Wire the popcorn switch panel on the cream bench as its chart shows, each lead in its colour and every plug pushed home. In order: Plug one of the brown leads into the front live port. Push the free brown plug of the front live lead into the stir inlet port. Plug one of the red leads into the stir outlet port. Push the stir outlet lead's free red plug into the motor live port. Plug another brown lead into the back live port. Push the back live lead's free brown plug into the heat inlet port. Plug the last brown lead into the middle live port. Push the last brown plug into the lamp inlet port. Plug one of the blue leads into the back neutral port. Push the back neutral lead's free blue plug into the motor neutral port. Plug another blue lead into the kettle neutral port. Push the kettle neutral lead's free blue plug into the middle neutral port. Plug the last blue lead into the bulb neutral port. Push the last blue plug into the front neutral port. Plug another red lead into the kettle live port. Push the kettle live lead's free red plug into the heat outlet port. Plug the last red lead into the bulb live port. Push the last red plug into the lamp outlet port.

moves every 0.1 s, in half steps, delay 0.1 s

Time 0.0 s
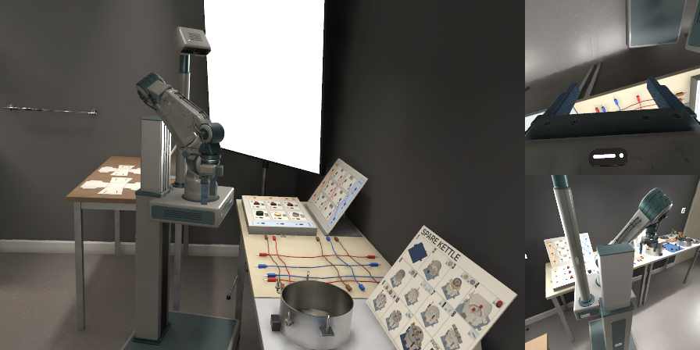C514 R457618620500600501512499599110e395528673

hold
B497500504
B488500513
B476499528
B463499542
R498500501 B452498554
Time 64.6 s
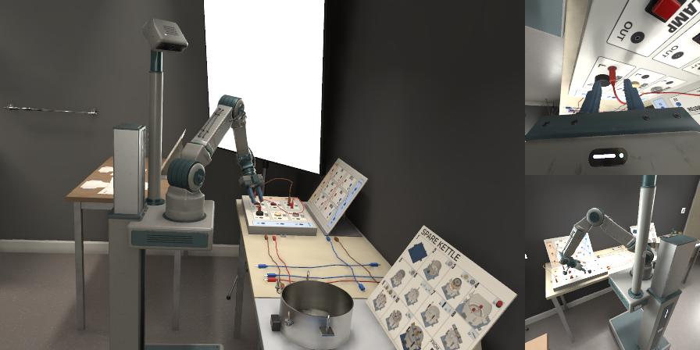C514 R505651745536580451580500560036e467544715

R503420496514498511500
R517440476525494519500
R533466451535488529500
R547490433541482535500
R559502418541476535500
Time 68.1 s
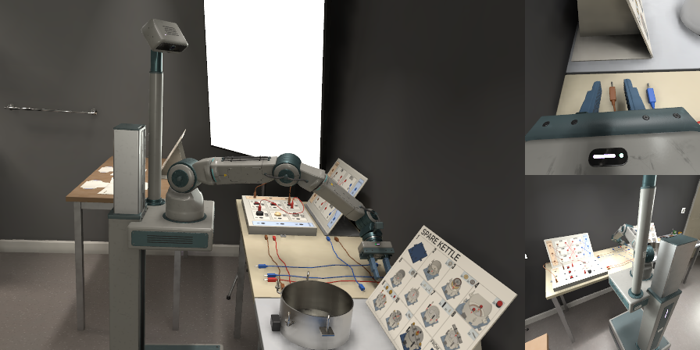C514 R610663583513558419401499484036e526587630

R503502501
hold
hold
R500508500499498498487
R502518499
R502528499499498498500
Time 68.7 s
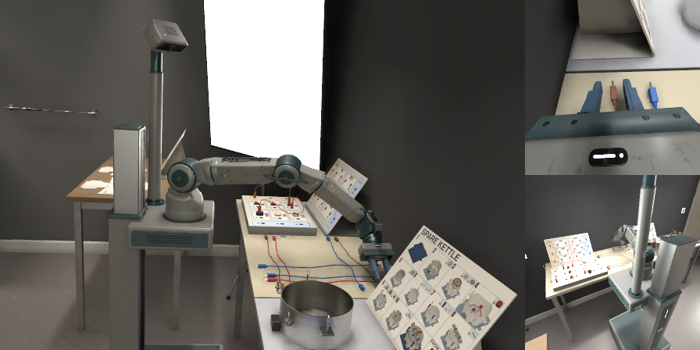C514 R611664583514557419401500483023e526589630

R502530499500498500500
R499526498500498500500
R499516498
R500510500
hold
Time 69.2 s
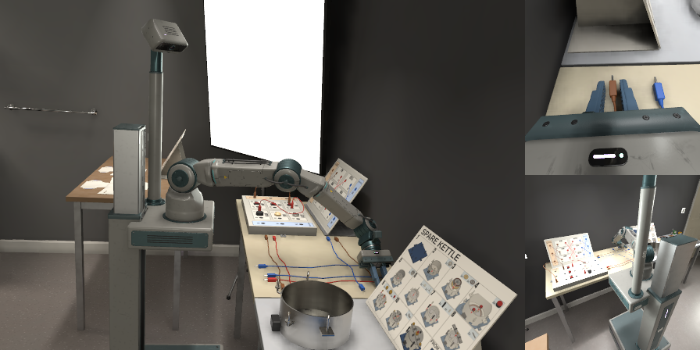C514 R611670583516557419402500481023e526593630

hold
R500500500500500500477
hold
hold
hold
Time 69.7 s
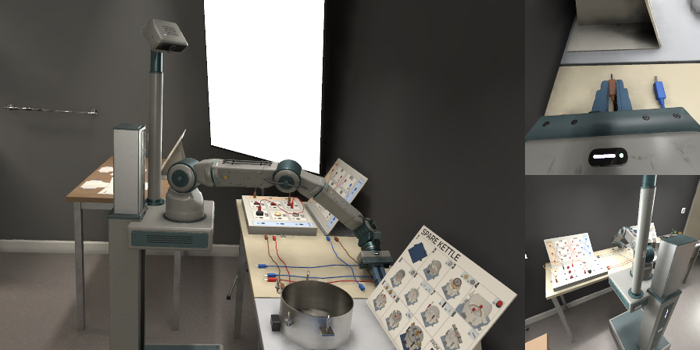C514 R611671583516557419402500481011e526593630

hold
hold
R501484502502500499500
R502464504
R502432504504500500500
R505408504510500502500
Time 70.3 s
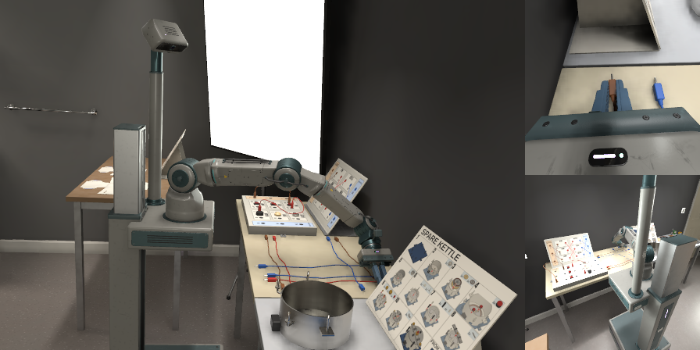C514 R611668583516557420402501481011e526590630

R507382505515500503500e477422478
R508366507520500503500e474422475
R508360507522500504500e473430478
R506358508522500504500e477444485
R506360508522500504500
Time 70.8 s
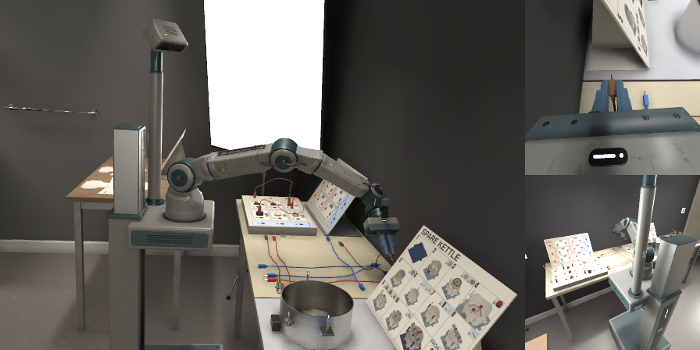C514 R613639585514568428402501481011e521572626

R507362510522500504500
R504372521523500506500
R497384538523500506500
R486408565522500504500
R477428591522500504500
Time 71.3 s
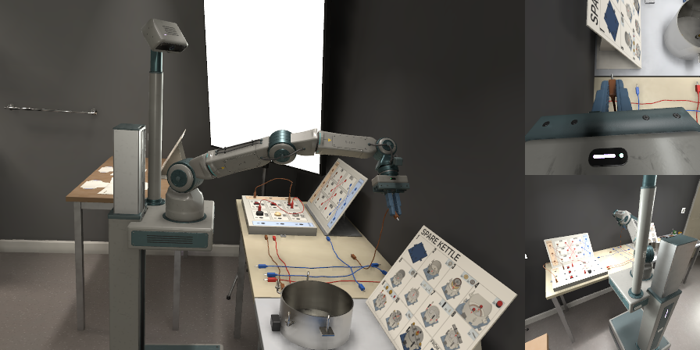C514 R613606590511582444402500481011e519567628

R466448614522500504500
R459462631523500506500
R455470640523500506500
R458468641523500506500e472454521
R460456633523500506500e484468526
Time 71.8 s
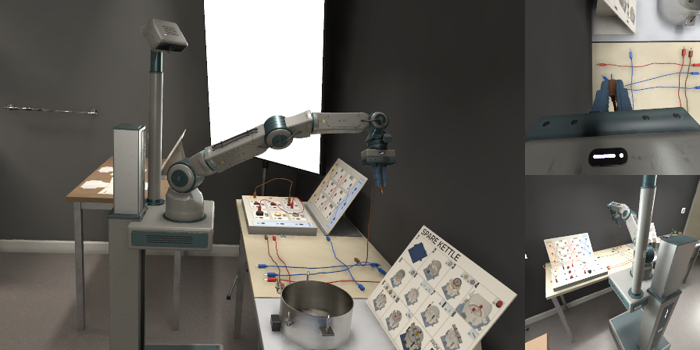C514 R605592618508592461402501481011e514554634

R461440621523502506500
R460412601522502504500
R453390587522504504500
R432384578520508503500
R410394575517512503500
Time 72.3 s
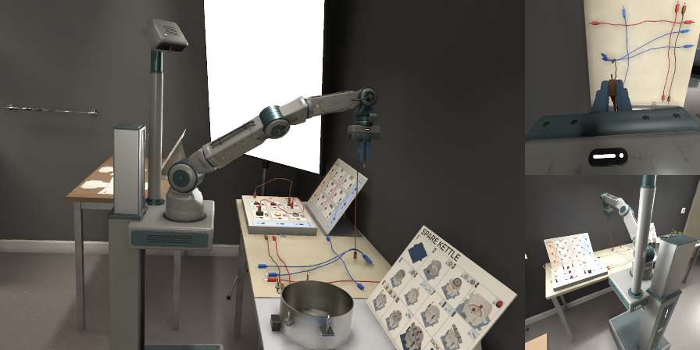C514 R594574647505598479402501482011e511547644

R396420574513516503500
R391450572513518503500
R394482574513520503500e409424468
R393496575513522503500
R392502574513522503500
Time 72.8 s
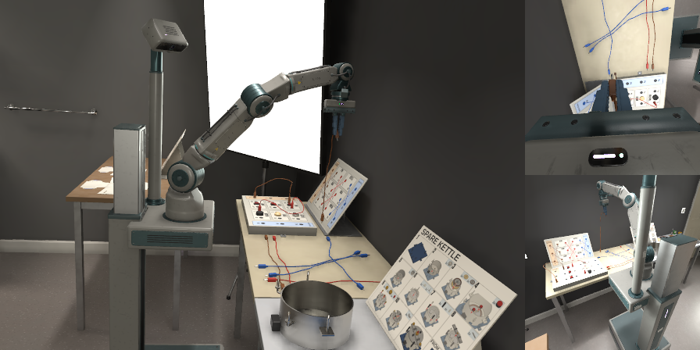C514 R570557666502600491400501495011e492528641

R393504575512522501500
R393508575512522501500
R395514576512522501500
R397536575511520499500
R406558580511520499500
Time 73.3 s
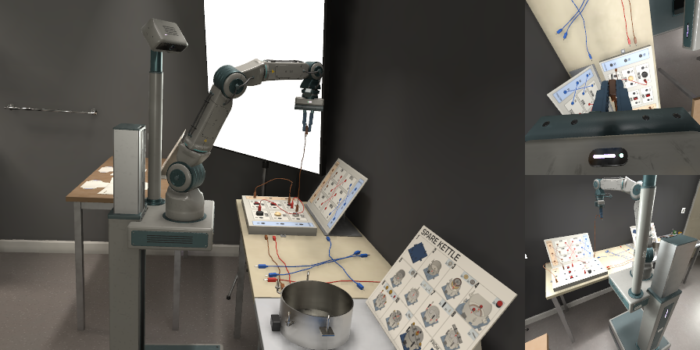C514 R543559685501600500401501514011e467514642

R435576592513522498500
R469582606514524497500
R496588623516528496500
R508586638520530494500
R513570653522534491500e580528529
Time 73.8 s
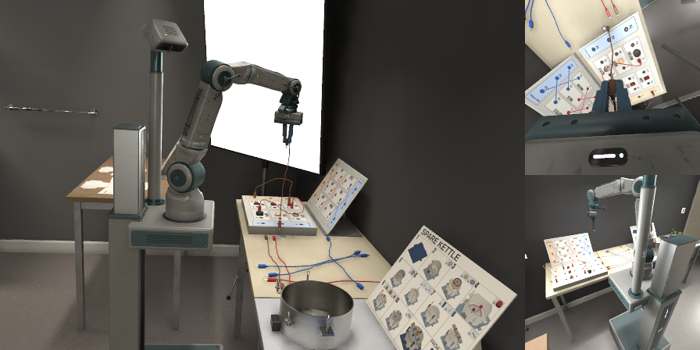C514 R529577710505599510406501534011e460511648

R517552664523536488500
R521546667524538485500
R522554666523538484500
R522566657522538482500
R521578646519536481500
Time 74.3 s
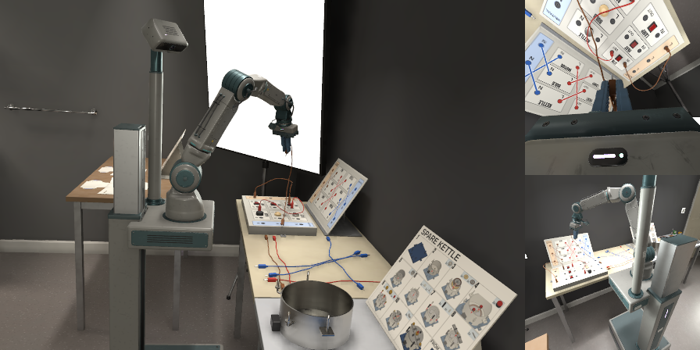C514 R534592750520595525421501561011e477519662

R522590635519536479500
R521598624519536479500e510558621
R519608612515534481500
R518616601511528483500
R515622596508520485500
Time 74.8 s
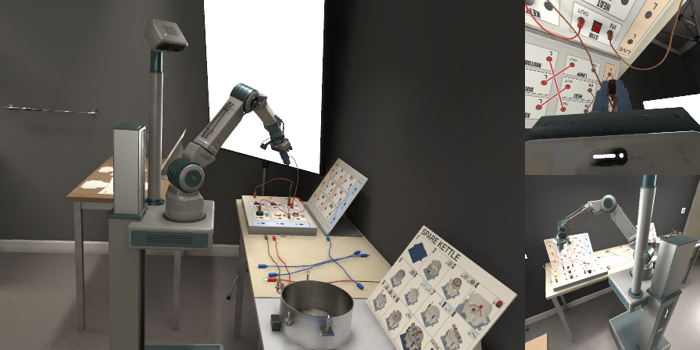C514 R539615783543586529444500583011e482533691

R513624590505512488500
R511630571
R509632547
R507604523e511572544
R505566509
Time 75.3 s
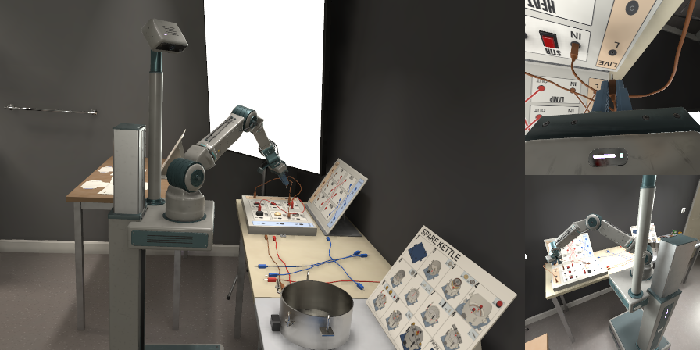C514 R541646803551581528452500588011e482556715

R503530501
R501516497
hold
hold
hold
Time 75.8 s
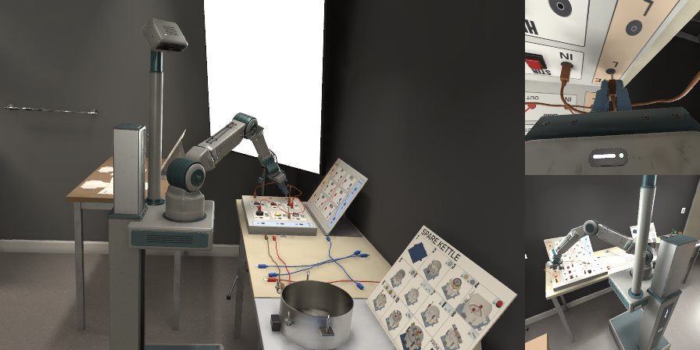C514 R542656804552581528452500588011e482562719

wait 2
R503502501499500503500
R506504499498500505500
R506506499
R504506498
R500512500
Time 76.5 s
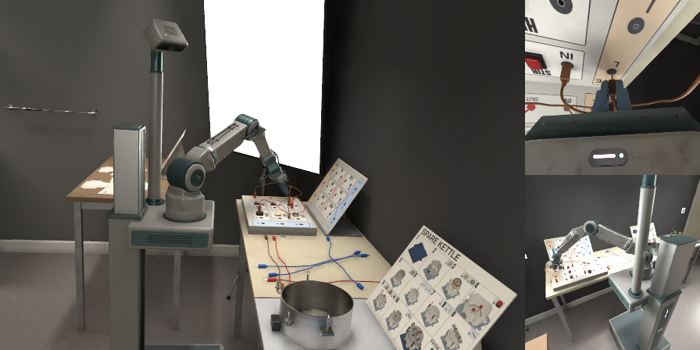C514 R543656804550582527452500588011e484564718

R500518500
R500522500
R497526499
R499532498
R499532498
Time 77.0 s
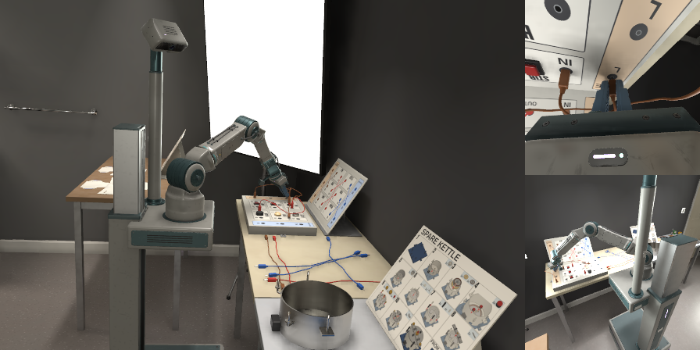C514 R543659804551582528452500588011e484566719

R499536498
R499530498
hold
hold
R499522498
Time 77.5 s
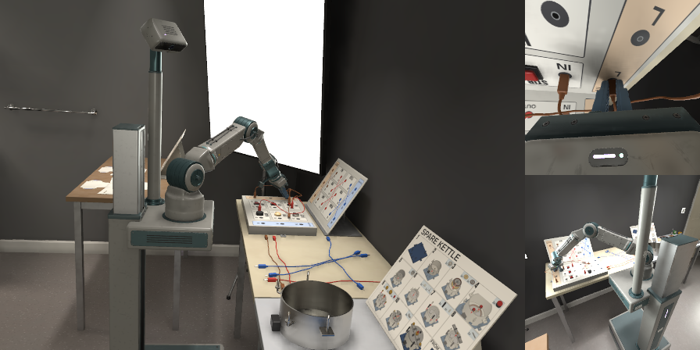C514 R543661804552581529452500588011e483566720

R499514498
R499504498
R499498498
R499496498
hold
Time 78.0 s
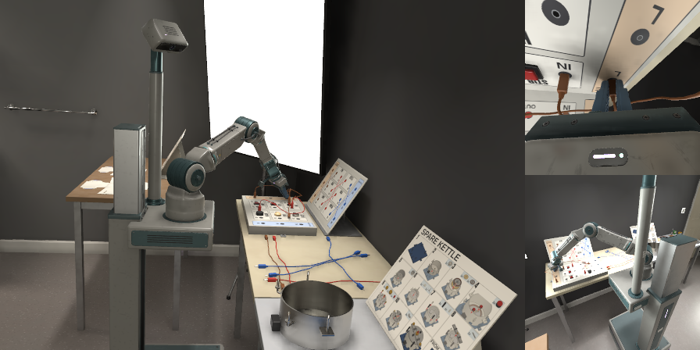C514 R543661804550582528452500588011e484566720

hold
R499498498
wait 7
R500500500500500500516
hold
hold
hold
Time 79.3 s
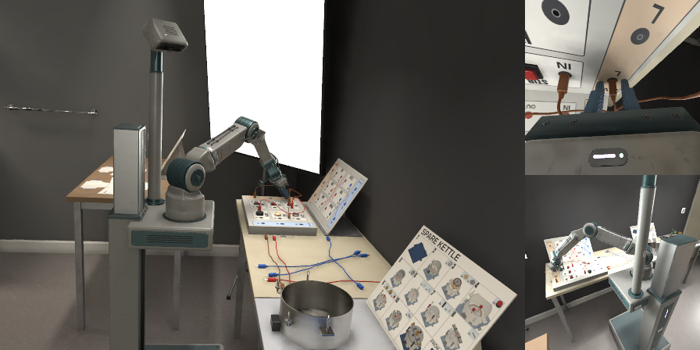C514 R543661804550582528452500588027e484566720

R499496498
R495488496
R493478495
R487460493
R485440492500500500510
R480420488
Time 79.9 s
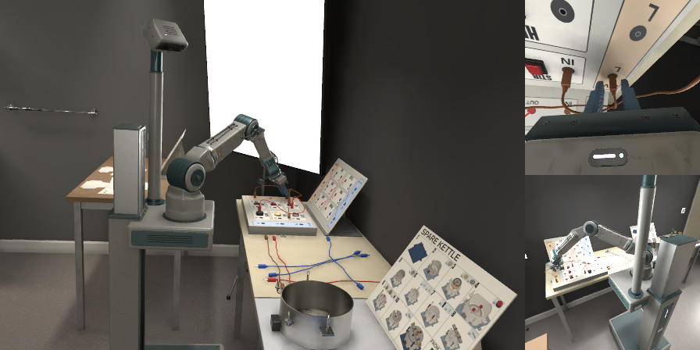C514 R542657803550582528452500588027e483563718

R483410480499494503500
R487416466496484509500
R495434446489472514500
R500466421482460523500
R503490402474452529500
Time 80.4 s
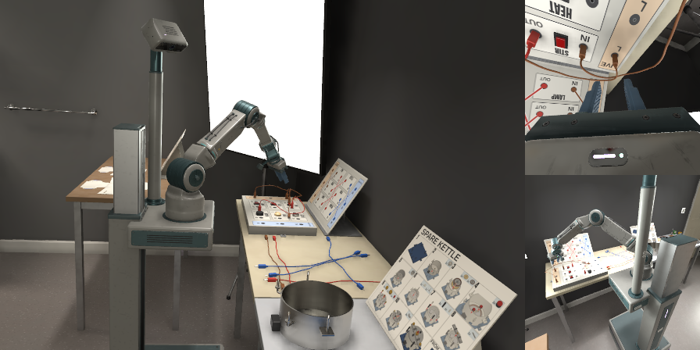C514 R538637796543585530443500582037e485547706

R509508385465450536500
R508514379456454541500e580538432
R505518378448462543500
R505520378441468542500
R504520381433474541500
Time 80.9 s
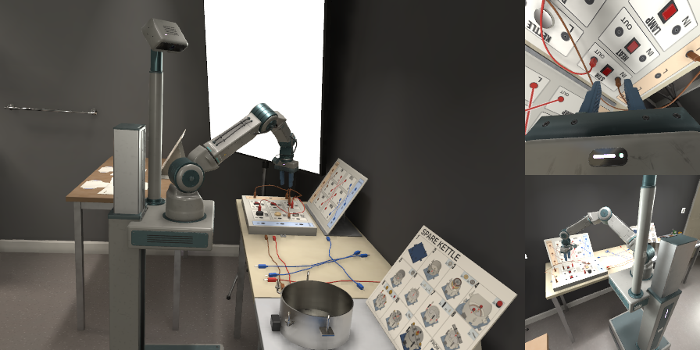C514 R539638768507599509416501555037e503551687

R506522385430476538500
R508522388428480535500
R508524393428482530500
R506528402436484524500
R507536418447488520500
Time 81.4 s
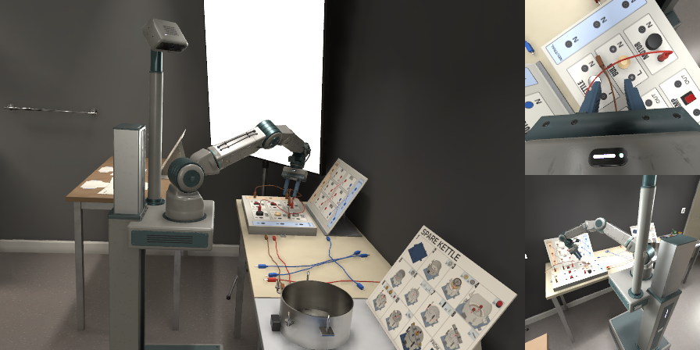C514 R540643740480585451407500538037e507569697

R507542436463492512500
R506546454479494506500e513544504
R502536472490496503500
R501526484
hold
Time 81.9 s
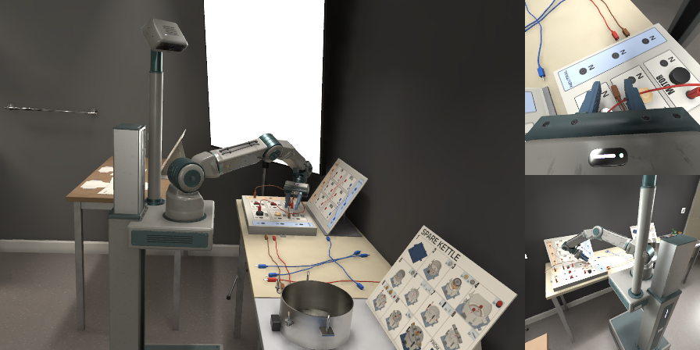C514 R542652725476566428405500531037e510581701

hold
R500500500
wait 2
R498502501500496500500
R497504499500488500500
R496506500500478500500
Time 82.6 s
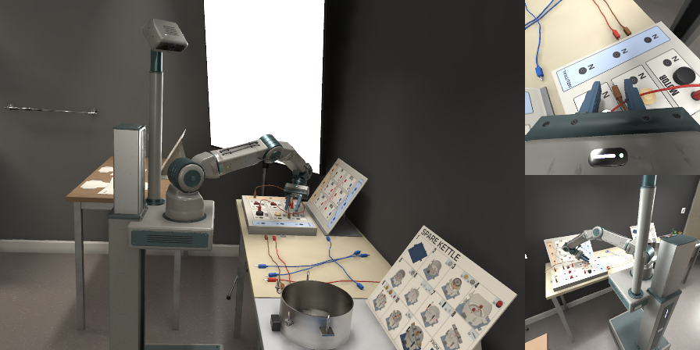C514 R542654725477565428405500530037e510582701

R496508502500470500486
R495512503500466500500
R495516503502468499500
R496520502502476499500
R498524501
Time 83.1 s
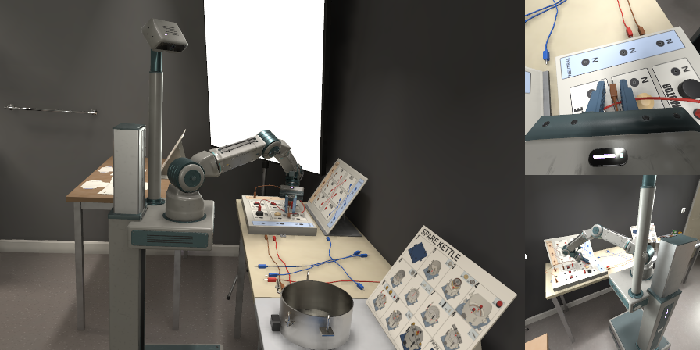C514 R541657725495565424400500506023e507577702

R500524500500496500500
R502518499
R499510498
hold
R500502500
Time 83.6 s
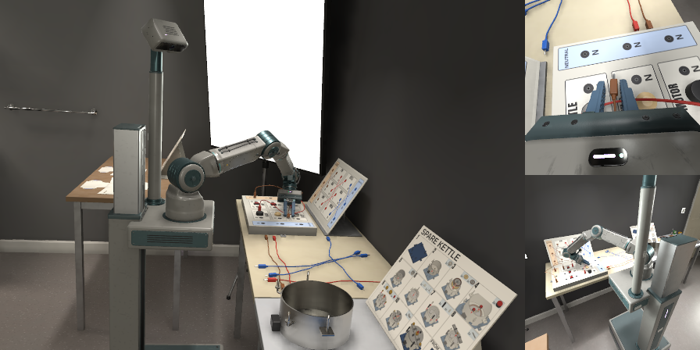C514 R541662725499566424400500501023e507578703

R500500500500500500477
hold
hold
hold
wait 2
R499490503
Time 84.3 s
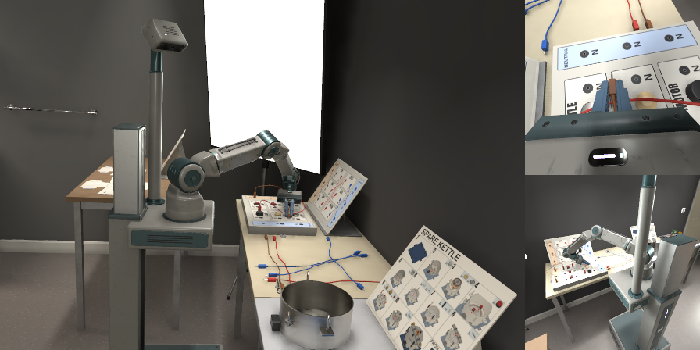C514 R541662726499566424400500501011e507579703

R498478505
R498458514503504496500
R498446521506508490500
R496436531515518481500e490454489
R494434541523526470500e487446484
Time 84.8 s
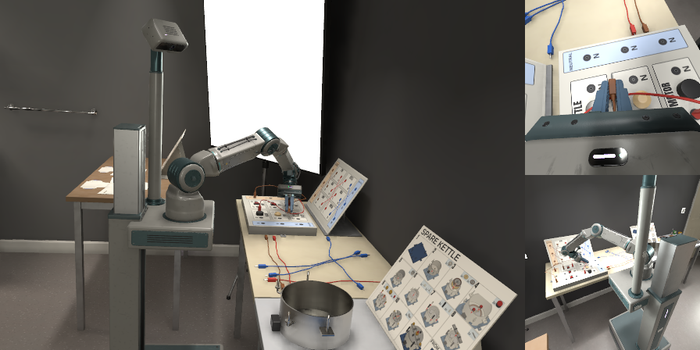C514 R540655728499567426400503503011e506574703

R495436547531536459500
R492444554535544455500
R489452557538548451500
R486464561540548450500
R483474567539546449500
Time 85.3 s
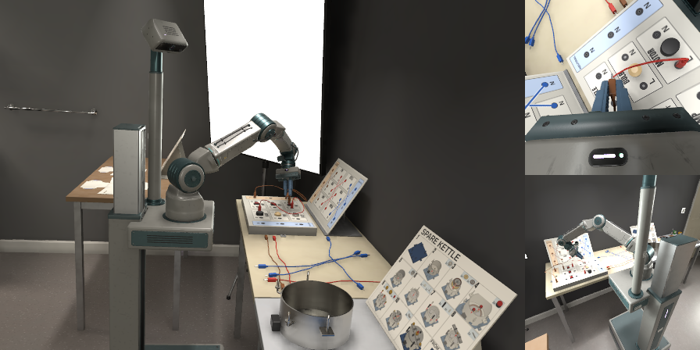C514 R538640740505584446413531538011e500559699

R481482573539546449500
R479488574541548448500
R478490574541548448500
R475490574541548448500e447472525
R475494574539546449500
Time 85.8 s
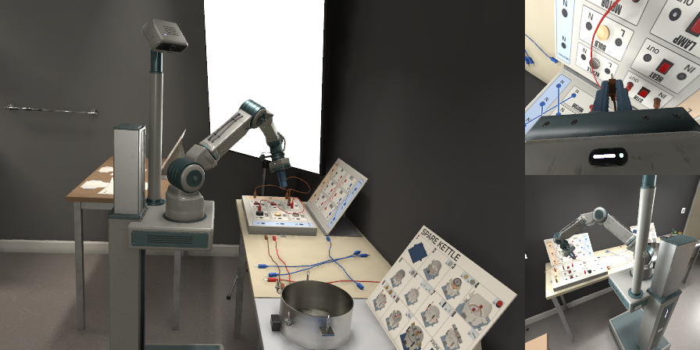C514 R534635758529591470455541580011e489546701

R474498572540546450500
R471504571538546451500
R473518566536542452500
R476538558532538457500
R481560541526530467500
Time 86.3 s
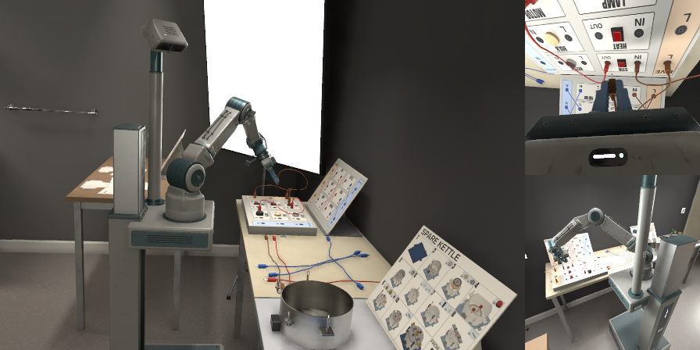C514 R527636776558580482505518598011e474546713

R486572530519522477500
R493570517512514485500
R496558509e498542528
R496540502503502496500e505526513
R501524497
